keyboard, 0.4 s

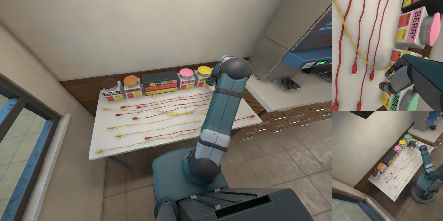R 400 637 702, 69 70 16, -62 48 62, 11, tips 15 28 124, 15 66 125, 6 43 74. Base. Head -12 55. Camera 733, 0 82 57, 100 0 0

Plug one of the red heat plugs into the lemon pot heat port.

> d26 f3 w5 i10 e22 j10
